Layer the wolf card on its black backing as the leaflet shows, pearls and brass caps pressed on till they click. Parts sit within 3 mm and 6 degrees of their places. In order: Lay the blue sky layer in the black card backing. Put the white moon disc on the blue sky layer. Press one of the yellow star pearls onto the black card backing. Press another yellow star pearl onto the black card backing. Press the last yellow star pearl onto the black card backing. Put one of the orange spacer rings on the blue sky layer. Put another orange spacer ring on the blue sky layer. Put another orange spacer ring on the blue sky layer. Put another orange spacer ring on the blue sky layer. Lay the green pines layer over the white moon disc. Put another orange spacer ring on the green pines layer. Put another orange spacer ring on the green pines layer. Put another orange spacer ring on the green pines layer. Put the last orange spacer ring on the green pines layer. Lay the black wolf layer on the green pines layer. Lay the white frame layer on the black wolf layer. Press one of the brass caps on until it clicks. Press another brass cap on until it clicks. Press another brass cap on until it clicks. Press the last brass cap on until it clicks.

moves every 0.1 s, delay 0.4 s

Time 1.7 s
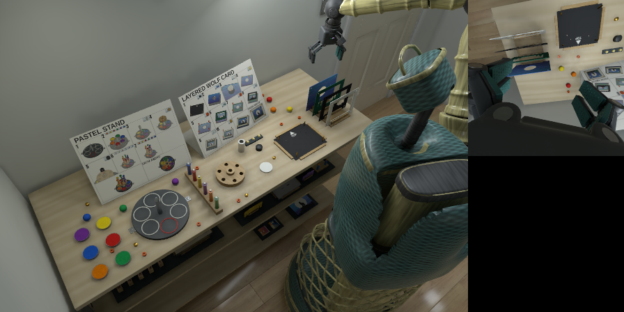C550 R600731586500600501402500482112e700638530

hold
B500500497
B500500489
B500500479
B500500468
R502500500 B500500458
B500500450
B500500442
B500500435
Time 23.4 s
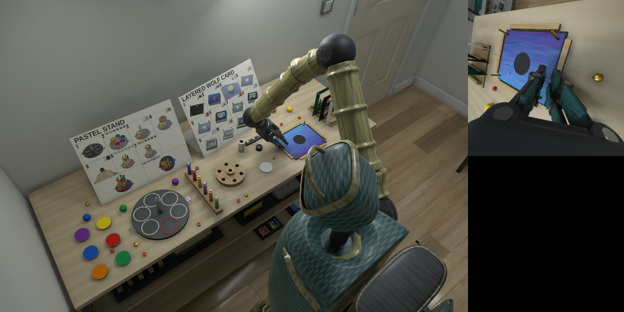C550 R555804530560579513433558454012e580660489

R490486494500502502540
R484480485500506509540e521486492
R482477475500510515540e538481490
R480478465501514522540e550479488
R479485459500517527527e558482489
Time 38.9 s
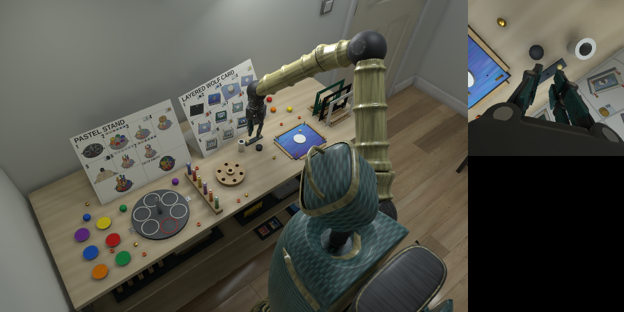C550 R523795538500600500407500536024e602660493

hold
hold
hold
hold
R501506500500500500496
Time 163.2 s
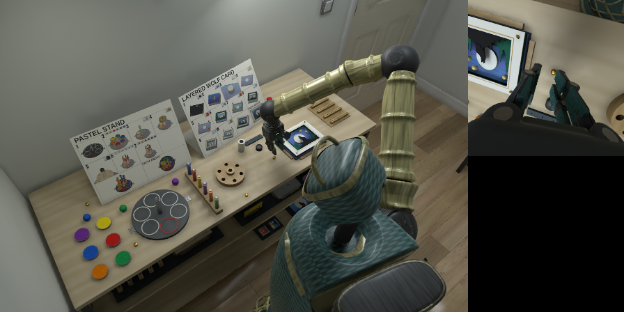C550 R547797516514599506418515444028e632671491

hold
hold
R500506500500500500494
R500513500
R500514500
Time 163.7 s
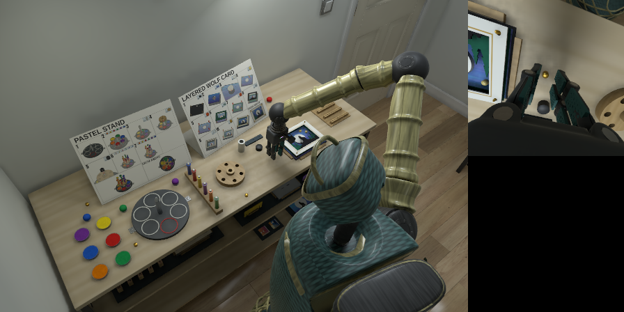C550 R546803514500600500419500442028e645680495

R500510500
R500506500e500506503
R500503500500501500485
hold
R500499500500500500500
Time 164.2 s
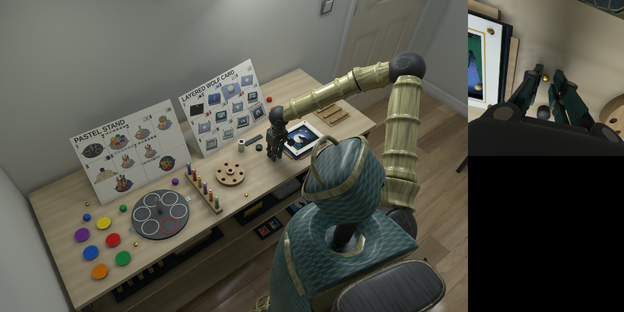C550 R546808514500600500418500442022e643681496

hold
R500499499
R500493500500500500497
R501485502
R507476509
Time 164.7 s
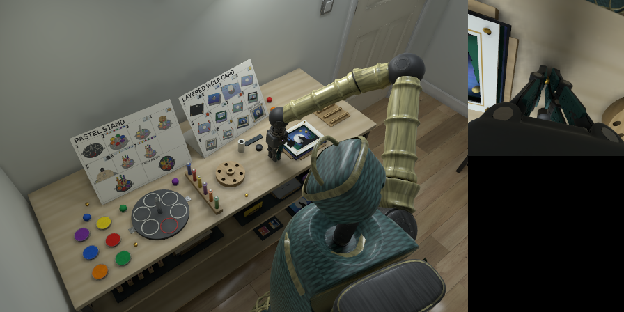C550 R546809514500600500418500443009e643683497

R515473519e524497492
R525480532e531505494
R533490541e531510496
R536496546e529513498
R536497546e526514499
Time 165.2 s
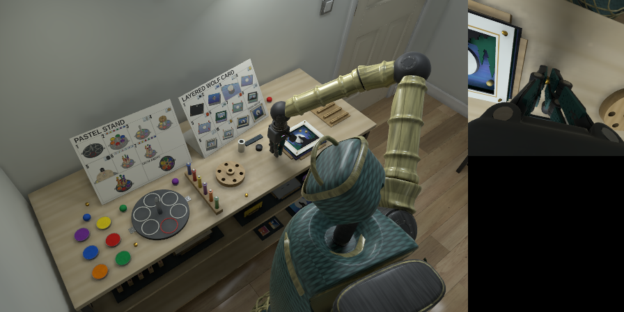C550 R549801517500600500418500442008e647680495

R537498546e522514499
R537498547e519513499
R536498546e516513500
R534499543e513512500
R529502536e508511502
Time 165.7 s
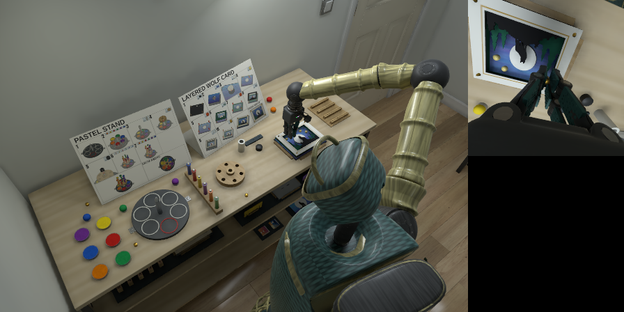C550 R567796540499600499418499442008e663686493

R522506528e504510503
R512509517
R505509507
R501505501
hold
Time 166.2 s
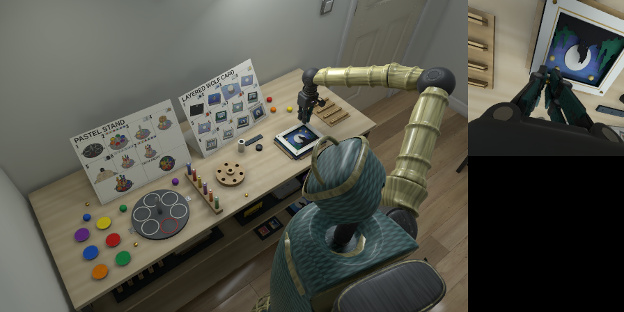C550 R585796563499600499418499443008e672693493

hold
hold
R499503500
R498507500
R498509500
R499509499
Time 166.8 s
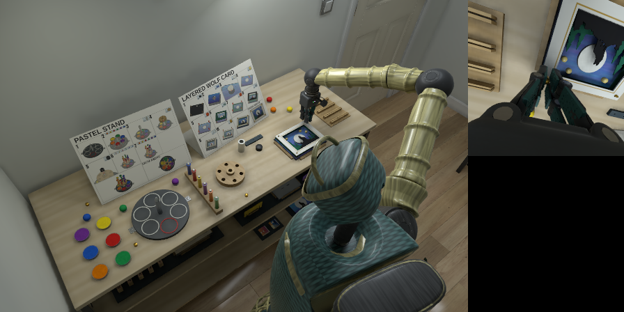C550 R587799566500600500418500443008e672695494

R500507499
R500508500
R500509500
R500508500
R500503500500500500504
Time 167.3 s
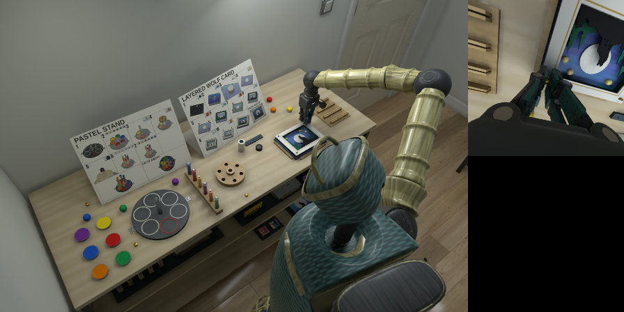C550 R587802566500600500418500443008e671696495

R500499500
R500498500
hold
hold
hold
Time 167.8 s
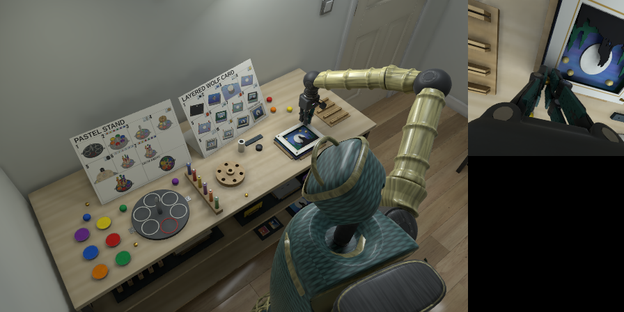C550 R587802566500600500418500443008e670696495

hold
R500498500500500500510
R500498500500500500509
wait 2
R498496498e502502500
R497489497
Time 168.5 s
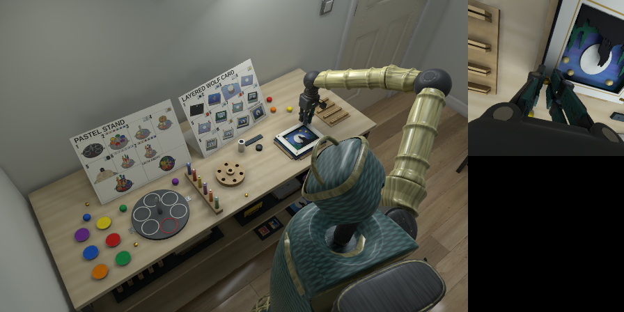C550 R587802566500600500418500443018e671696495

R492486488500500500511
R481486473
R472490461e494485495
R466495454e491486497
R464500451e486486499
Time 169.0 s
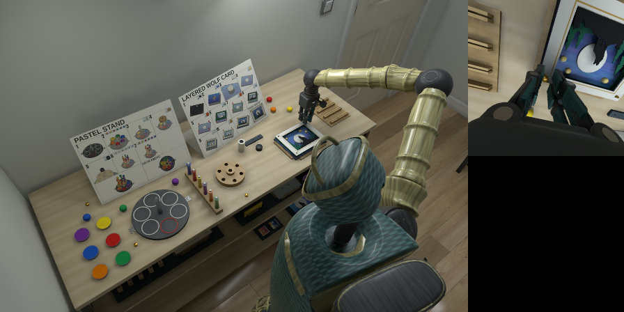C550 R586799565500600500418500443017e671696494

R464501450e484485499
R464501449e480486500
R464500449e477485500
R464500450e474485501
R464500450e471485501
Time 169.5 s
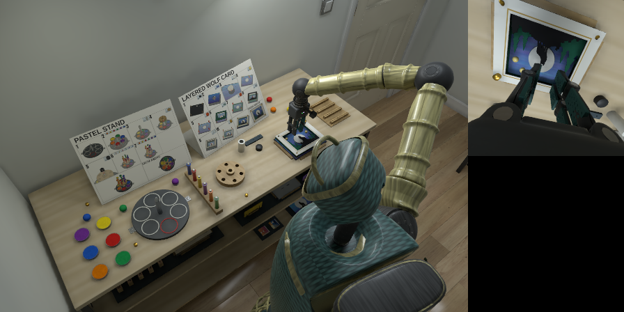C550 R570796542500600501418500443028e667687492

R464501450e468485501
R463500450e465486501
R464500450e462487500
R464501450e459487498
R464501450e457487497
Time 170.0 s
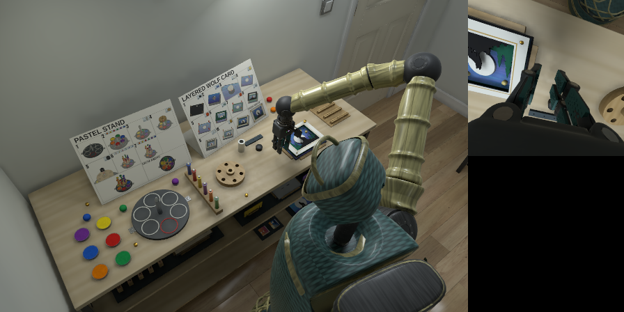C550 R551797514500600501418501443028e653678492

R463500450e455488496
R464501451e453489494
R465502451e453490492
R468503456e455493492
R474507464e461497494
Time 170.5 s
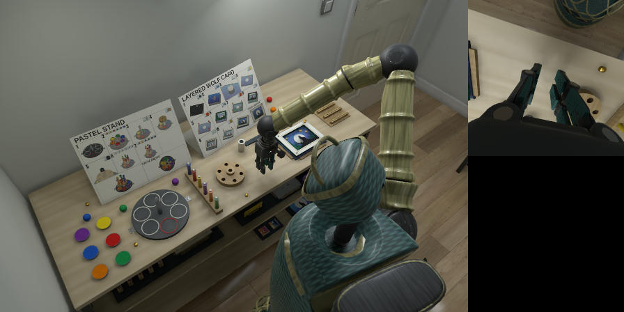C550 R531797486500600501418501443029e631670490

R482510476e471501498
R490511488
R496509496
hold
hold
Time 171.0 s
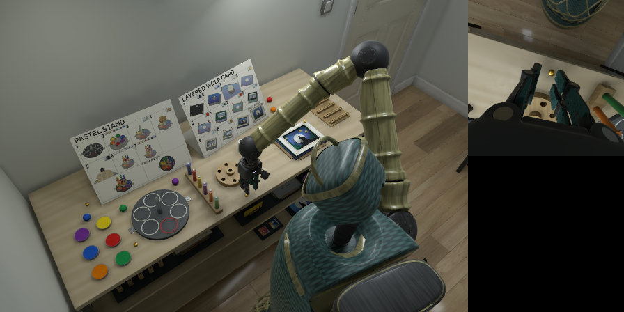C550 R515800463500600501418501443028e605664486

hold
hold
R501507501500500500493
R502514502
R501514502
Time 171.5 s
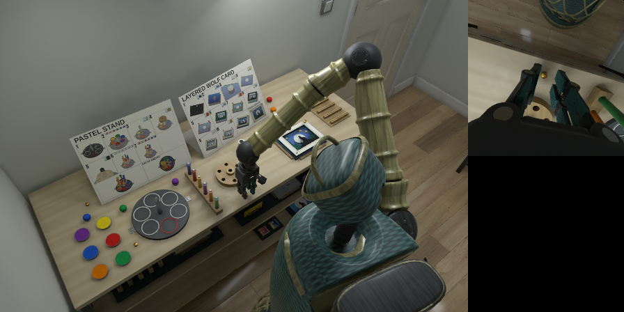C550 R513803461500600500418500443028e600665486

R501510501
R501506500
R500503500500500500485e500504503
R500501500
hold
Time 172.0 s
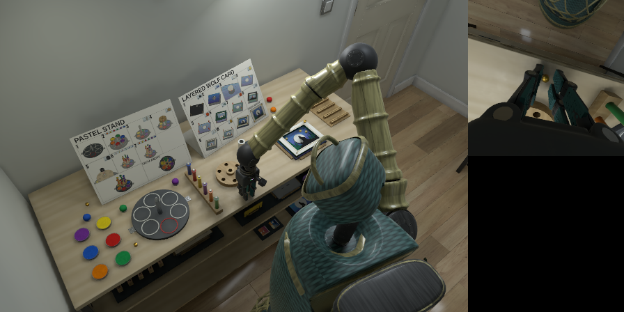C550 R514808462500600500418500443022e598667487

R500500500
R500499500
R502492501500500500497
R506485505
R519480516e535495501
R532479527e553497504
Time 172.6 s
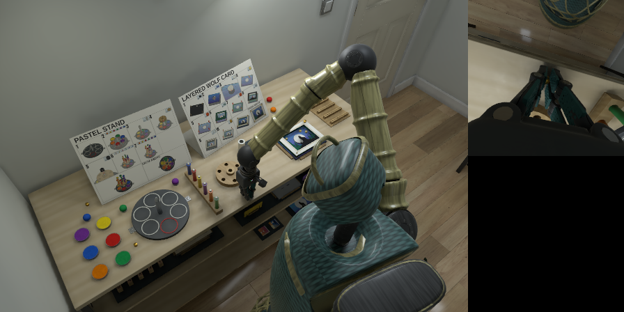C550 R514809462500600500418500443008e597668488

R542482536e563500503
R546485539e565503501
R547487539e565506499
R548487540e563508496
R549489540e561510493
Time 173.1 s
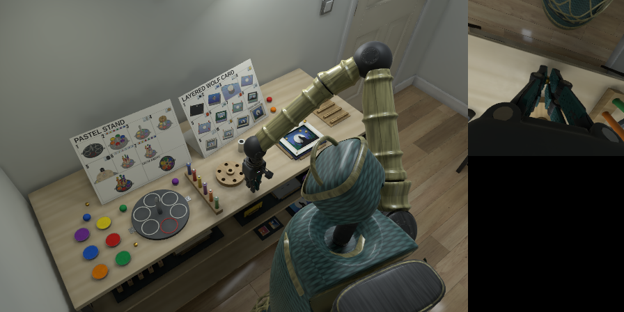C550 R520802467500600500418500443008e612666488

R548490541e558512491
R548493541e554514491
R548496541e550515490
R549500541e546517490
R549501542e543519490
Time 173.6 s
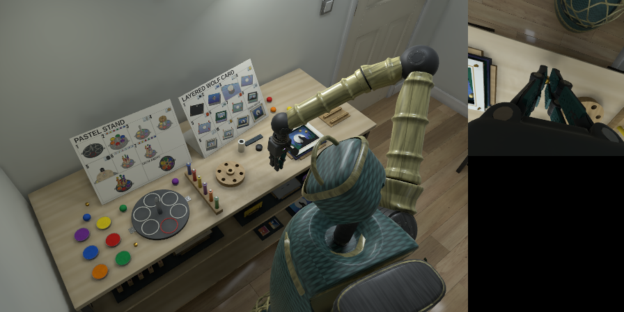C550 R548793491499600500418499443008e649670487

R548503542e539520490
R548505542e535520490
R548505541e531520491
R546505539e527518492
R540508534e520516494
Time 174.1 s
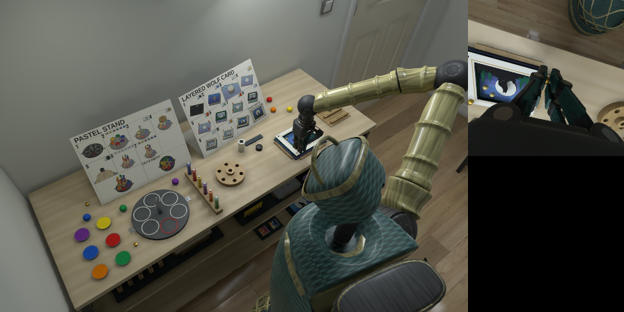C550 R575791514499600499418499443008e678680482

R531510527e513513497
R518511516
R508511507
hold
R500501501
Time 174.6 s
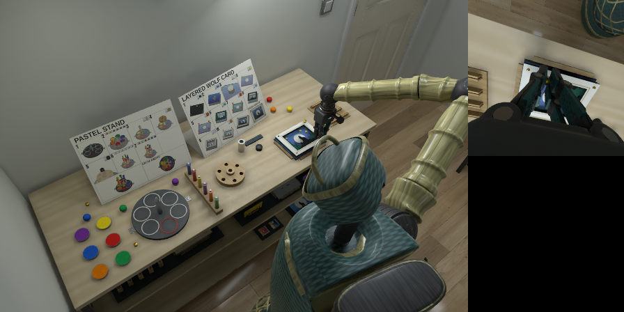C550 R600795536499600499418499443008e695691477

hold
R499500500
hold
hold
R500503500
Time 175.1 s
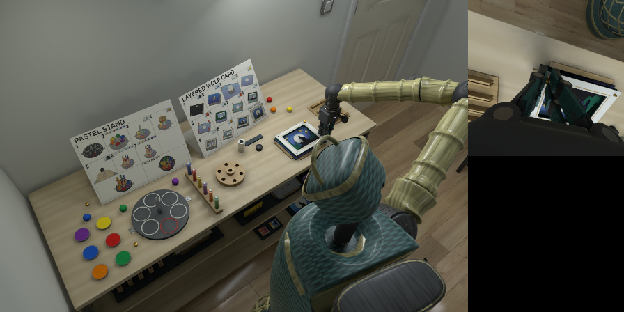C550 R605799540500600500418500443008e696694477

R501507501
R501509501
R500508500
R499508500
R499509500
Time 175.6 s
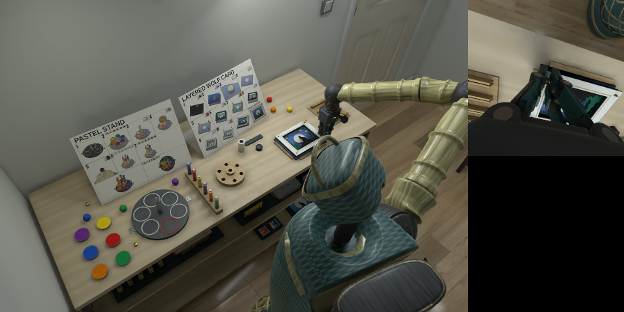C550 R605800540500600500418500443008e696694478

R499509500
R499507500500500500504
R499502500
R499498500e503503499
hold
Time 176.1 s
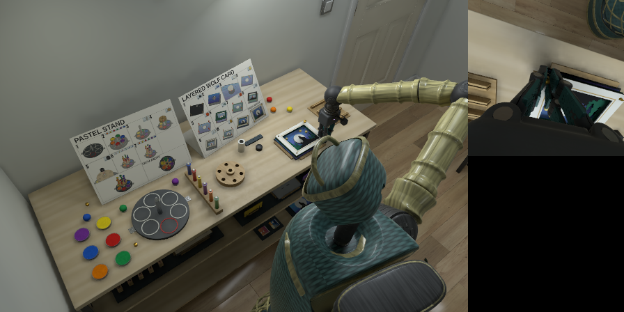C550 R606802540500600500418500443008e695695479

R499498500
hold
hold
hold
hold
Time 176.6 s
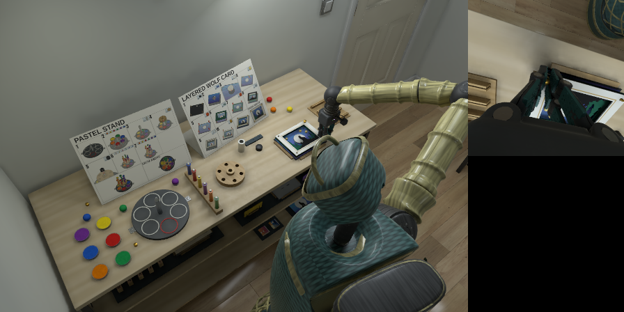C550 R606803540500600500418500443008e696695479

R500499500500500500510
R500499500500500500509
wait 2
R498496499
R497490499
R489484494500499500511
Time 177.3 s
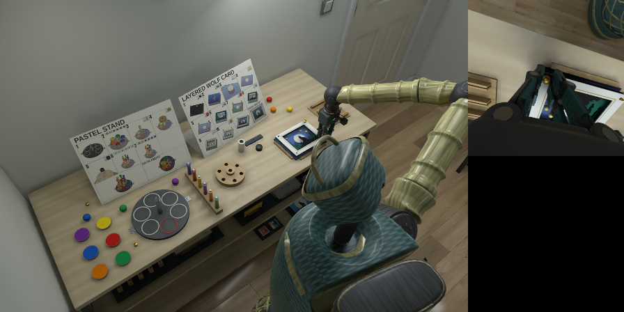C550 R606802541500600500418500443017e696695478

R474480487
R461481481e478482506
R452484477500499500500e472482510
R449487475e466481512
R448489474e463480512
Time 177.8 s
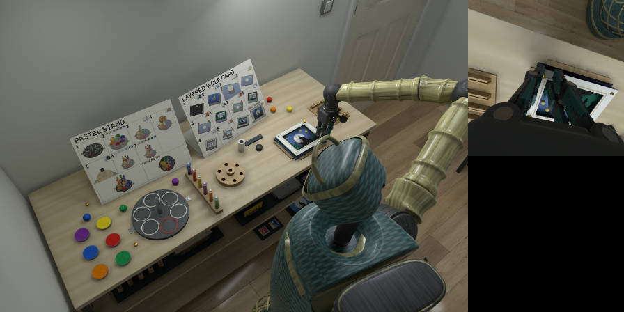C550 R602797539500600500419500442026e695693478

R449490474500499500500e461481511
R450489475500498501500e461482509
R455490478e465486507
R463492482e470489506
R473495487e478493505
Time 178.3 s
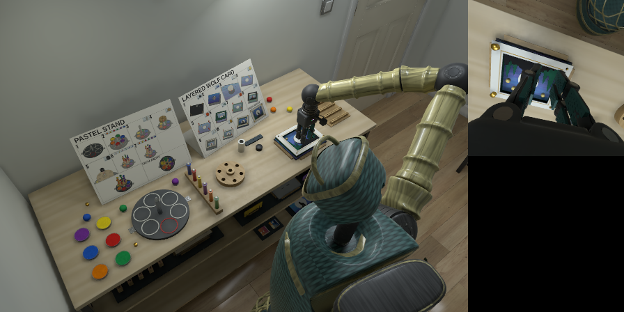C550 R576789526501600500419501441028e678682483

R482497492499499501500
R490498496
R496499498500500500500
hold
R501500500
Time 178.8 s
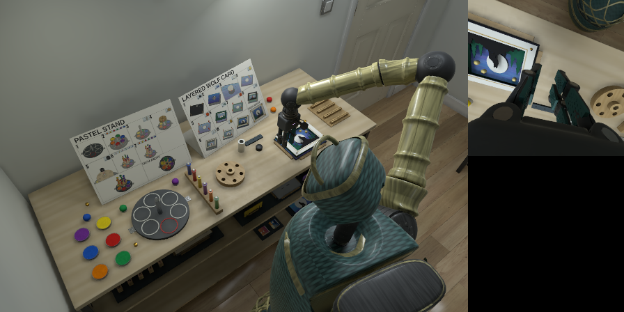C550 R556785515500600500420500440028e660674486

hold
hold
R499499500
B500500509
B500500526
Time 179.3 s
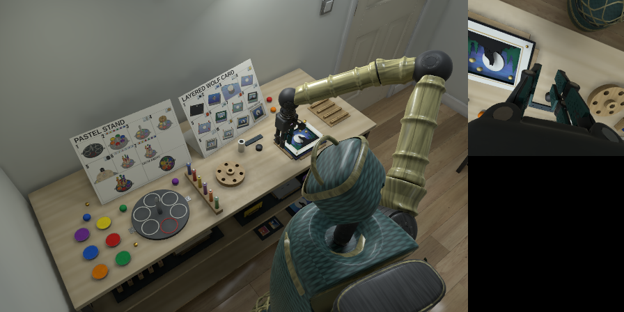C550 R554785515500600500420500439028e658673487

R498501500 B500500542
R497501499 B500500554
R498500499 B500500562
R499499499 B500500562
B500500556
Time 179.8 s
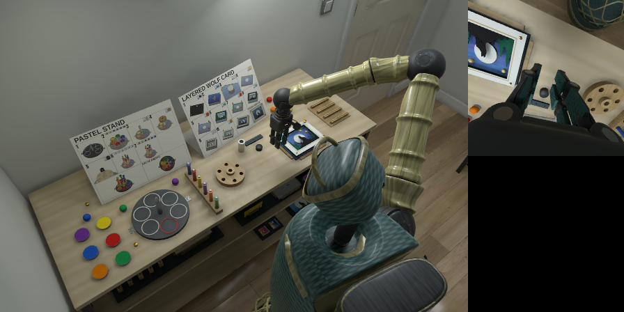C550 R549785514500600500423500437028e653673490

B500500545
B500500530
hold
R502500501
hold
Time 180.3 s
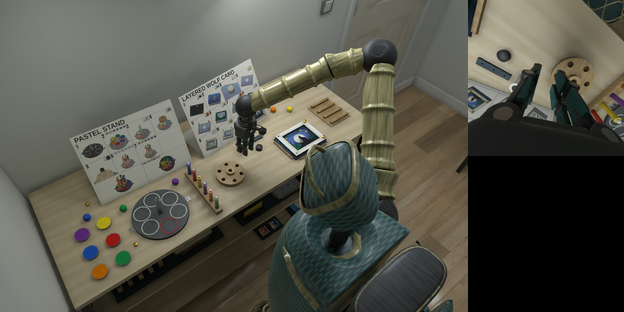C550 R510785503500600500440500420028e620673503

hold
hold
R500499499
hold
hold
